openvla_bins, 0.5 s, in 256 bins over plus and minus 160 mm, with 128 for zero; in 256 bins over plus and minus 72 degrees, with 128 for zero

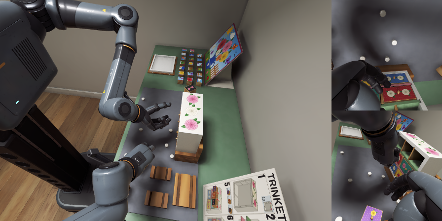R -104 171 577, -24 43 87, 71 -54 46, 73, tips 17 4 124, 28 93 125, 6 94 125, -13 40 66. L 5 8 665, 87 -29 40, 6 -75 -66, 59, tips 17 -9 124, 27 -84 125, 6 -85 124, -13 -40 66. Base. Camera 719, 2 -64 -77

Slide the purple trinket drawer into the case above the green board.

124 131 154 125 123 117 196 128 128 128 128 127 128 128 127 128 128 128 128 114 92 147 98 80 115 157 128 128 128 128 128 128 128 128 128 128 128 128 128 128 128
